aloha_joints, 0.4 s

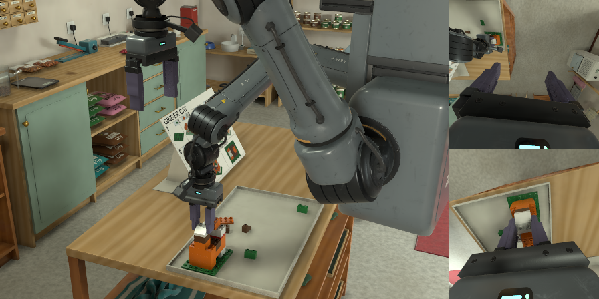R joints 104 -1 -122 87 -59 16 -100, 472 23 128, 0 0 -100, 99 14 0, 30. L joints 161 23 -138 96 -81 60 139, 440 230 532, 0 0 -100, 0 100 0, 94. Torso joints 777. Base. Camera -202 997 831, 49 -78 -38, -85 -53 0
[2.816, 0.406, -2.406, 1.678, -1.411, 1.049, 2.426, 1.00, 1.816, -0.017, -2.130, 1.511, -1.023, 0.279, -1.744, 0.32, 0.777, 0.000, 0.000, 0.000]

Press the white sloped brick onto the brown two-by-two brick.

[2.817, 0.404, -2.407, 1.676, -1.412, 1.051, 2.423, 1.00, 1.817, -0.017, -2.131, 1.511, -1.022, 0.280, -1.750, 0.48, 0.777, 0.000, 0.000, 0.000]
